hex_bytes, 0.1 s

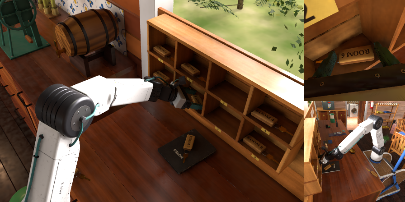R 183 809 890, 86 46 23, 26 0 -97, 87. Camera 1008, 0 68 74, 100 1 0

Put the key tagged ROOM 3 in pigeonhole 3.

7FE80B75C800800800367
